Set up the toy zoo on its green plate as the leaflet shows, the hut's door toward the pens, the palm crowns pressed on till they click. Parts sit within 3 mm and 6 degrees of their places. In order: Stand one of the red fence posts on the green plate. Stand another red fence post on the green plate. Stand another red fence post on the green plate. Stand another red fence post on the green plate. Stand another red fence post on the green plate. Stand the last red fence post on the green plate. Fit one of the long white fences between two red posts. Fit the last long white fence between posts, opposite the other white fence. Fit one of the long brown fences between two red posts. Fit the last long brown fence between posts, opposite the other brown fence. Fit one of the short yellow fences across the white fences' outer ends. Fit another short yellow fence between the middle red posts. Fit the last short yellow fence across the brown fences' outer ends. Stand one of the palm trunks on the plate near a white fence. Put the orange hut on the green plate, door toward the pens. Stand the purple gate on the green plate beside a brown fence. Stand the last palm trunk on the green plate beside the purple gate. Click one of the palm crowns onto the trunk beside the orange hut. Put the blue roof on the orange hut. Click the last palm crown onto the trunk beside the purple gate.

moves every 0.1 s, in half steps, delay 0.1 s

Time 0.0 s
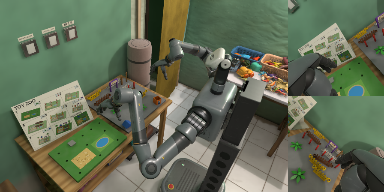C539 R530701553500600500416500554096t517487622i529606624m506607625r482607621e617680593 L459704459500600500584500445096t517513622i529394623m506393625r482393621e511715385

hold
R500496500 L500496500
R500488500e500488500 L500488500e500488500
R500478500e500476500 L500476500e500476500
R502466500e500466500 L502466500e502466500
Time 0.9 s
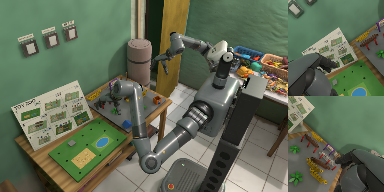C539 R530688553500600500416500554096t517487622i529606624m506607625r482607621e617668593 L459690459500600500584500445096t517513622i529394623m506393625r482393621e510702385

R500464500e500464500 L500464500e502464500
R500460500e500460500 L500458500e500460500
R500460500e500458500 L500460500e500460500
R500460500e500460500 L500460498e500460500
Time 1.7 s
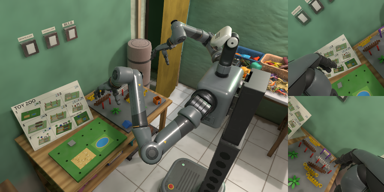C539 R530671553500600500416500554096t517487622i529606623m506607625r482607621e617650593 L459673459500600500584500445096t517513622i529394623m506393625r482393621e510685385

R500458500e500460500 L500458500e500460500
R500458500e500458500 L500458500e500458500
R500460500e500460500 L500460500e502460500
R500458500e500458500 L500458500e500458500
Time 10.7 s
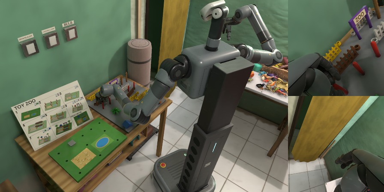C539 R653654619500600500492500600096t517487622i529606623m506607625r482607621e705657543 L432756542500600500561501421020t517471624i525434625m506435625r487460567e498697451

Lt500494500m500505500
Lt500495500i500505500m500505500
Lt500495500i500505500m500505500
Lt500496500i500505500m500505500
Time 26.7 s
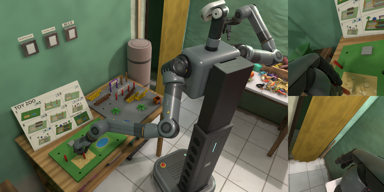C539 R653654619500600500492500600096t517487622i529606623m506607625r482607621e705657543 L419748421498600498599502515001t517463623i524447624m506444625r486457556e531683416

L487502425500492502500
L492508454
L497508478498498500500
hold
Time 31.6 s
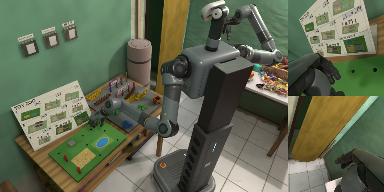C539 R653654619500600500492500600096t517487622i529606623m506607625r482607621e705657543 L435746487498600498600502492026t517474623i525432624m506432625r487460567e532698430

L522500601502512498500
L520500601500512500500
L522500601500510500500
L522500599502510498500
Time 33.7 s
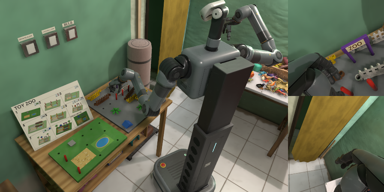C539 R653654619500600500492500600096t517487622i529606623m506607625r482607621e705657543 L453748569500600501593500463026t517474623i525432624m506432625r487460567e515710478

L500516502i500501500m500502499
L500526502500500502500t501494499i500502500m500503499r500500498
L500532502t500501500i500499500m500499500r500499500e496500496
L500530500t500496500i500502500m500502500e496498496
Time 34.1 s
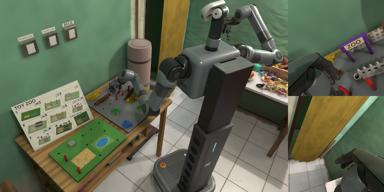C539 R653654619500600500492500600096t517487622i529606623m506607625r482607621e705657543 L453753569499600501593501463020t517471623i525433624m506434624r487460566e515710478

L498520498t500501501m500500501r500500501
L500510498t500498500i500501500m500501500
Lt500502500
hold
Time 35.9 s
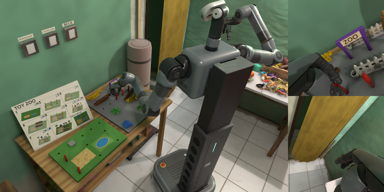C539 R653654619500600500492500600096t517487622i529606623m506607625r482607621e705657543 L453756569499600501593501463006t517466624i524445625m506442625r487460566e515710478

Lt501488497i500501498m500506498r500500497
Lt501491498i500499499m500504499
Li500502499m500504498r500500497
Lt500493498i500503499m500505498r500500497
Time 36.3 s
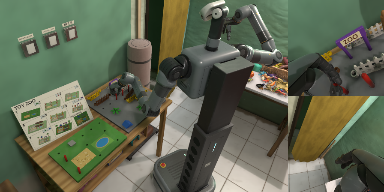C539 R653654619500600500492500600096t517487622i529606623m506607625r482607621e705657543 L453756569499600501593501463003t517463623i524445624m506443625r487460564e515710478

Lt500492497i500504499m500506497r500500497
Lr500500497
L500492500t500491497r500500497
L500482500
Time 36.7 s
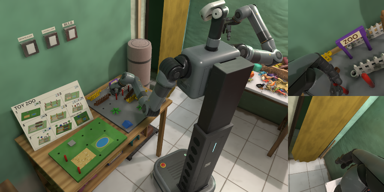C539 R653654619500600500492500600096t517487622i529606623m506607625r482607621e705657543 L453756569499600501593501463002t517463623i524446624m506443625r487460560e515710478

L498468492m500506497r500499498
L493454476t501490497r500499498
L484458451m500507497
L475480423r500499499
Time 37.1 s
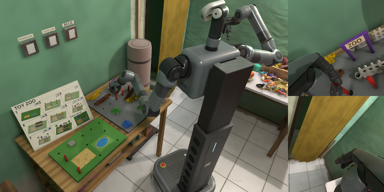C539 R653654619500600500492500600096t517487622i529606623m506607625r482607621e705657543 L452748566499600501593501463002t517463623i524446624m506443625r487459557e514710474

L472496405t501489497i500504499
L470500401r500499499
L470500401i500504498m500508496
L470500401498500500500t500489496
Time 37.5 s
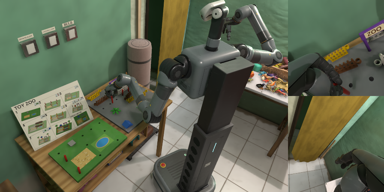C539 R653654618500600500492500600096t517487622i529606623m506607625r482607621e705657543 L446747545499600501593501463001t517462623i524446624m506443625r486458556e517708458

L470500401e507478428
L468500403
L468500401
L470500401
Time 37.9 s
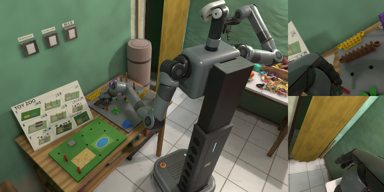C539 R653654619500600500492500600096t517487622i529606623m506607625r482607621e705657543 L439747524499600500593501462001t517462623i524446624m506443625r486457556e519703443

L470500401500500502500
L470500401
L470500401
L470500401498500500500
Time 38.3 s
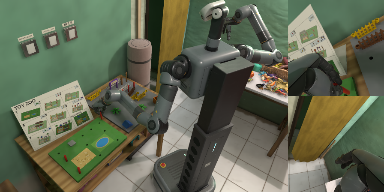C539 R653654619500600500492500600096t517487622i529606623m506607625r482607621e705657543 L432747502498600500593502462001t517462623i524446624m506443625r486457556e522696431

L468500401
L470500401e504460456
L470500403500500502500e502458458
L470500401
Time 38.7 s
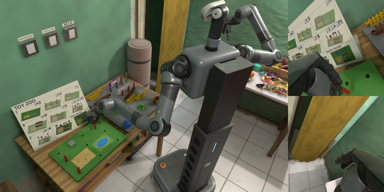C539 R653654619500600500492500600096t517487622i529606623m506607625r482607621e705657543 L424747478498600500592502462001t517462623i524446624m506443625r486457556e523687421

L470500405
L474500415
L479502433
L488508457
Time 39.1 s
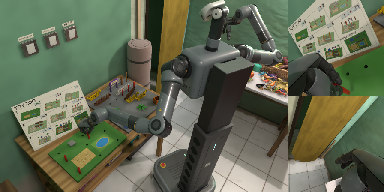C539 R653654619500600500492500600096t517487622i529606623m506607625r482607621e705657543 L419747461497600500592502462001t517462623i524446624m506443625r486457556e521680416

L495508480
hold
L500500500
hold
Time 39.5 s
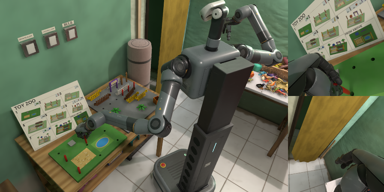C539 R653654619500600500492500600096t517487622i529606623m506607625r482607621e705657543 L417749457497600499592502462001t517462623i524446624m506443625r486457556e521679415

hold
L500510502498500502500
L502518506496500504500i500503499m500509495
L502522506496500504500
L502522504
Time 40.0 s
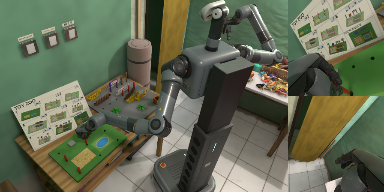C539 R653654619500600500492500600096t517487622i529606623m506607625r482607621e705657543 L418751457496600498592503462001t517462623i524446624m506443624r486457556e522682417

L500522500
L500518500
L500516500498500500500
L500514500
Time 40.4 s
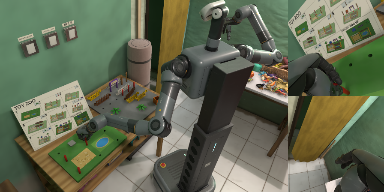C539 R653654619500600500492500600096t517487622i529606623m506607625r482607621e705657543 L418756458495600497592503462001t517462623i524446624m506443624r486457556e522684419

L500508500
hold
hold
hold
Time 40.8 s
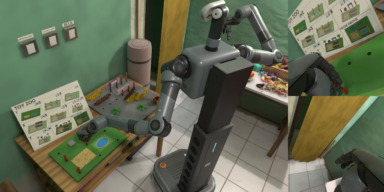C539 R653654619500600500492500600096t517487622i529606623m506607625r482607621e705657543 L418757458495600496592503462001t517462623i524446624m506443624r486457556e522684419

Lt500495498i500501500m500505498
Lt500501500i500501500m500501500
Li500499500m500499500
Lt500501500i500498500m500498500
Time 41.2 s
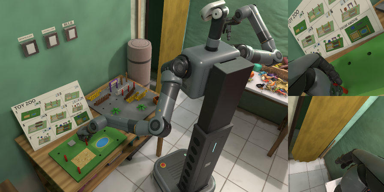C539 R653654619500600500492500600096t517487622i529606623m506607625r482607621e705657543 L418757458495600496592503462003t517464623i524446624m506442625r486457556e522684419

Lt500501500i500497500m500498500
Lt500503500i500496500m500497500
Lt500509500i501488500m500491500r500501504
Lt500509500i501489501m500491500r500501505
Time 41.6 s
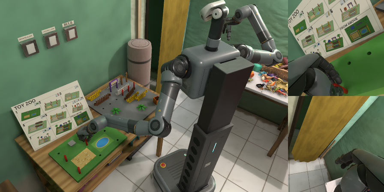C539 R653654619500600500492500600096t517487622i529606623m506607625r482607621e705657543 L418757458495600496592503462009t517466623i524442624m506439625r486457556e522684419

Lm500494500r500500506
Lr500501506
Lr500501505
hold
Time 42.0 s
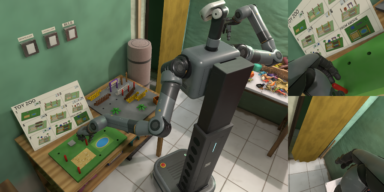C539 R653654619500600500492500600096t517487622i529606623m506607625r482607621e705657543 L418757458495600496592503462025t517474623i525433625m506431625r487459564e522684419

L500494500
L500480500r500500501
L504462508500498500500
L509446524500494500500
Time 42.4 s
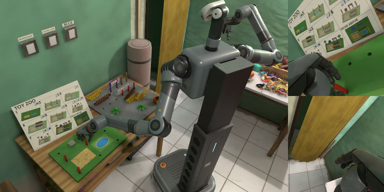C539 R653654619500600500492500600096t517487622i529606623m506607625r482607621e705657543 L418754458495600496593503462026t517474623i525432625m506431625r487459566e522683418

L518452551502486500500
L529476579502480500500
L534494598500476500500
L534500602500474500500
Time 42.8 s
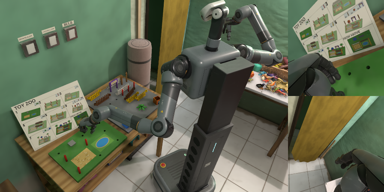C539 R653654618500600500492500600096t517487622i529606623m506607625r482607621e705657543 L423746471495600497596504473026t517474623i525432625m506431625r487459567e527691424

L536502602502474498500
L536502602502474498500
L536500602500474500500
L536500602500474500500e493540572
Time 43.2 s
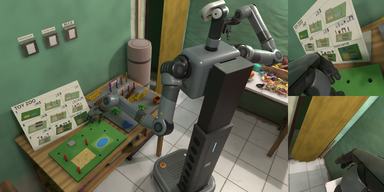C539 R653654619500600500492500600096t517487622i529606623m506607625r482607621e705657543 L431746493497600497600503493026t517474623i525432625m506431625r487459567e528703440

L536500600502474498500e491534574
L534500600502474498500e492530582
L534500602500474500500e492526588
L536502602500474500500e488520586
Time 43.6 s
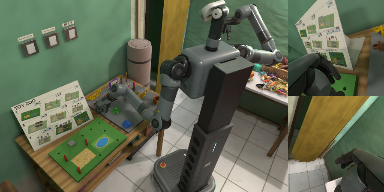C539 R653654619500600500492500600096t517487622i529606623m506607625r482607621e705657543 L439746514498600498599503514026t517474623i525432625m506431625r487459567e527710457

L536500602502474498500e473512573
L536500600502474498500e469506571
L534500598500474500500e465500573
L534500598500474500500e470496581
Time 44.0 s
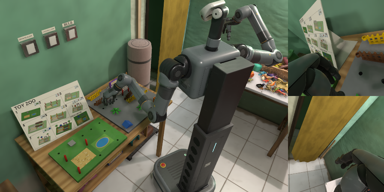C539 R653654619500600500492500600096t517487622i529606623m506607625r482607621e705657543 L447746537499600499594502533026t517474623i525432625m506431625r487459567e521711474

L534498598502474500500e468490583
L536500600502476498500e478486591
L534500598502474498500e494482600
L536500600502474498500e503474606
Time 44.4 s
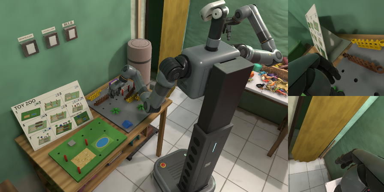C539 R653654619500600500492500600096t517487622i529606623m506607625r482607621e705657543 L455746558499600499586501551026t517474623i525432625m506431625r487459567e517709494

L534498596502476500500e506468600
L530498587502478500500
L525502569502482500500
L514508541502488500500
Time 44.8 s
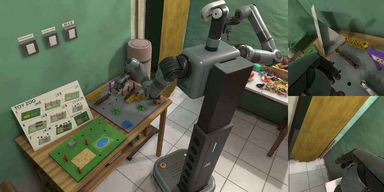C539 R653654619500600500492500600096t517487622i529606623m506607625r482607621e705657543 L462746578500600500575500566026t517474623i525432625m506431625r487459567e518701514

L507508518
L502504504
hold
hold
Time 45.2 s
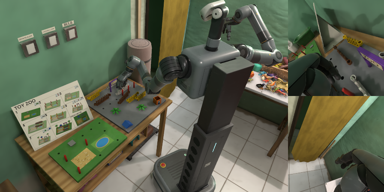C539 R653654619500600500492500600096t517487622i529606623m506607625r482607621e705657543 L464748582500600501573500569026t517474623i525432625m506431625r487459567e518699517

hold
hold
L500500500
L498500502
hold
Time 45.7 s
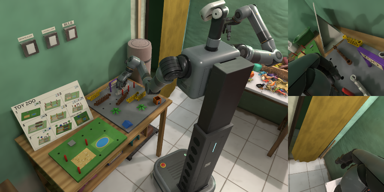C539 R653654619500600500492500600096t517487622i529606623m506607625r482607621e705657543 L464748582500600501573500569026t517474623i525432625m506431625r487459567e518699517

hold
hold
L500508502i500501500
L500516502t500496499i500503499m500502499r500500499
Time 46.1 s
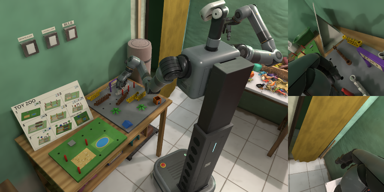C539 R653654619500600500492500600096t517487622i529606623m506607625r482607621e705657543 L463748582500600501573500569026t517474623i525432625m506431625r487459567e518699517

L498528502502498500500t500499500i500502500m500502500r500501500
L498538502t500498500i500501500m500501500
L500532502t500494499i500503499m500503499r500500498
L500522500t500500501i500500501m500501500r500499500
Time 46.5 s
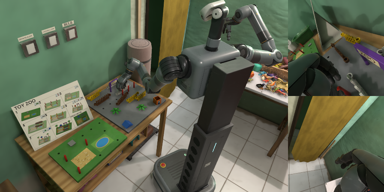C539 R653654619500600500492500600096t517487622i529606623m506607625r482607621e705657543 L463755583500600501572499569022t517472623i525435624m506433624r487460566e518698518

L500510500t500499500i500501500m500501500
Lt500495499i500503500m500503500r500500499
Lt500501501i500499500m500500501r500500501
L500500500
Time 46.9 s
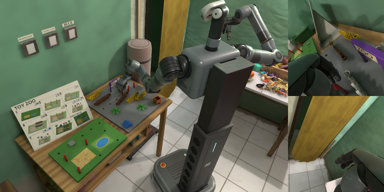C539 R653654619500600500492500600096t517487622i529606623m506607625r482607621e705657543 L463756583500600502572499569015t517468623i525437624m506436624r487459565e518698519

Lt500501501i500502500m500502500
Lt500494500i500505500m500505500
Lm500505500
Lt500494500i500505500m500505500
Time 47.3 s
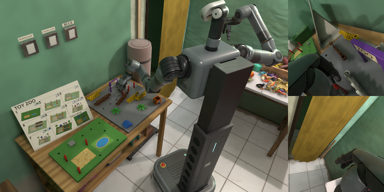C539 R653654619500600500492500600096t517487622i529606623m506607625r482607621e705657543 L463757583500600501572499569012t517467624i525439625m506438625r487459567e518698519

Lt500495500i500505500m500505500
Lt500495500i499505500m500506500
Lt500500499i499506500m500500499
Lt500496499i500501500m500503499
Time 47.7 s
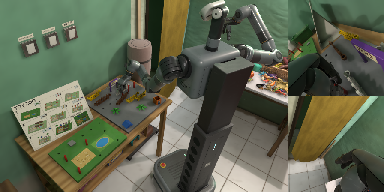C539 R653654619500600500492500600096t517487622i529606623m506607625r482607621e705657543 L463756583499600502572499569004t517464624i524445625m506442626r487459567e518698519

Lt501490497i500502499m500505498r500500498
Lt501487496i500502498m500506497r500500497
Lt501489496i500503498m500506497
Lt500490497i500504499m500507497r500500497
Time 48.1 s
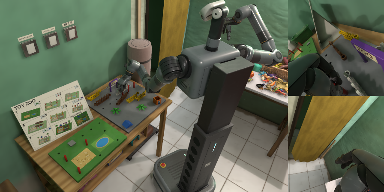C539 R653654619500600500492500600096t517487622i529606623m506607625r482607621e705657543 L463757583500600501572499569002t517462624i524446624m506442625r487459565e518698519

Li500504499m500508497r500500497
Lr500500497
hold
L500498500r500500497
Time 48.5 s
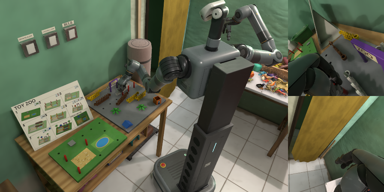C539 R653654619500600500492500600096t517487622i529606623m506607625r482607621e705657543 L463757583500600501572499569001t517462624i524446624m506442625r487459561e518698519

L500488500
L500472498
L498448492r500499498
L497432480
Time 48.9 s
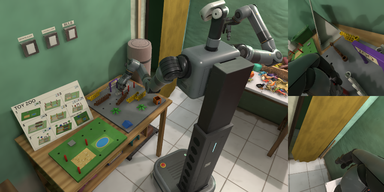C539 R653654619500600500492500600096t517487622i529606623m506607625r482607621e705657543 L463752583499600502572499569001t517462624i524446624m506442625r487459559e518699517

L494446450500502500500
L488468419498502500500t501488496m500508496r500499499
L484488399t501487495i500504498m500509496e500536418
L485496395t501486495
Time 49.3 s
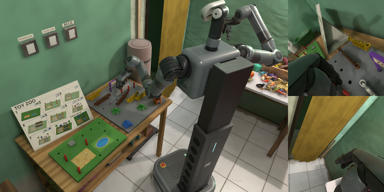C539 R653654619500600500492500600096t517487622i529606623m506607625r482607621e705657543 L461742570499600502573499568001t517462624i524446624m506442625r486458557e519706504

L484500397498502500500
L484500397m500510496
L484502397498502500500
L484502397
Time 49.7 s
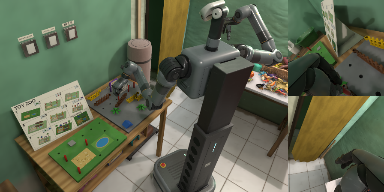C539 R653654619500600500492500600096t517487622i529606623m506607625r482607621e705657543 L457742547499600501574500568001t517461623i524446624m506442625r486457557e521711485

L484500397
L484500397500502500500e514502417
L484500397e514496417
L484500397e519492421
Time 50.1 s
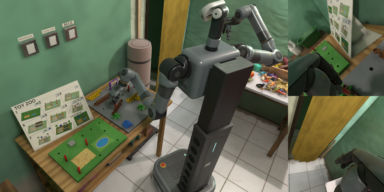C539 R653654619500600500492500600096t517487622i529606623m506607625r482607621e705657543 L454742524499600501575500567001t517461623i524446624m506442626r486457557e525712467

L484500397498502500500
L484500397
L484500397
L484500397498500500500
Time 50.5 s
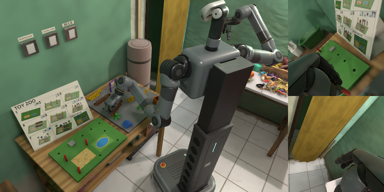C539 R653654619500600500492500600096t517487622i529606623m506607625r482607621e705657543 L450742502499600501575500566001t517461623i524446624m506442626r486457556e530709451

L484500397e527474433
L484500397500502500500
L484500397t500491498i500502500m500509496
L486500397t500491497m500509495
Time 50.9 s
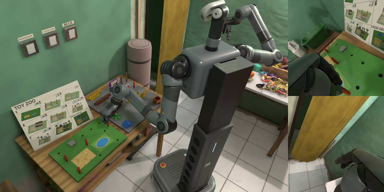C539 R653654619500600500492500600096t517487622i529606623m506607625r482607621e705657543 L446742479499600500576500565001t517461623i524446624m506442626r486457556e537703438

L486500397t500489496i500503499m500510495
L484498397498502502500t500488496e524466453
L484500397t500487495i500503498m500510495e522464453
L484502397t500489496i500502499
